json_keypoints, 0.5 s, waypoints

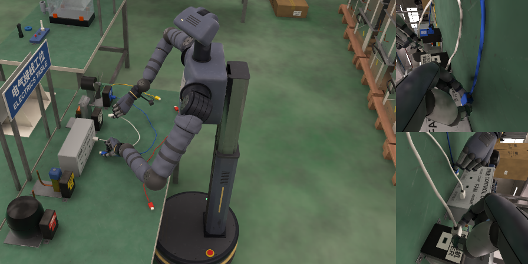R 471 -225 96, 76 -9 -64, 12 99 0, 6, tips 16 33 124, 16 62 125, 7 45 63, -10 43 56, -22 42 51. L 489 -15 17, 76 -9 -64, 12 99 0, 6, tips 15 -32 124, 15 -62 125, 6 -45 63, -10 -43 56, -22 -41 51. Base. Camera 158 1471 1481, -6 -75 -66, -100 2 7
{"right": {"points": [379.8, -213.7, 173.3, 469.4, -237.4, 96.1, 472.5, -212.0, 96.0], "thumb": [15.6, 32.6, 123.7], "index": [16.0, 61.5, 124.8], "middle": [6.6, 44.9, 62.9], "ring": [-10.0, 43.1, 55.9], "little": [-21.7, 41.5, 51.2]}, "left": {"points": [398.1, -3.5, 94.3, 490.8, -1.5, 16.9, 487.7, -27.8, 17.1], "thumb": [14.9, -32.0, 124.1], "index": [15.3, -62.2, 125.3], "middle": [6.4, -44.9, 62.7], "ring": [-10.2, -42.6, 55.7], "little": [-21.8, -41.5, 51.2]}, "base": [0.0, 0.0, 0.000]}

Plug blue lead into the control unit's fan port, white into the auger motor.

{"right": {"points": [379.4, -213.4, 173.6, 469.4, -234.4, 96.3, 471.8, -214.5, 96.3], "thumb": [17.4, 50.1, 117.5], "index": [18.6, 44.6, 118.4], "middle": [6.6, 45.1, 63.0], "ring": [-10.2, 43.4, 55.7], "little": [-21.2, 41.1, 51.8]}, "left": {"points": [396.7, -3.3, 92.0, 488.8, -4.3, 14.5, 486.5, -24.1, 14.5], "thumb": [16.1, -39.2, 122.1], "index": [16.4, -54.9, 123.3], "middle": [6.4, -44.4, 63.4], "ring": [-10.2, -42.6, 56.7], "little": [-21.3, -41.0, 51.7]}}
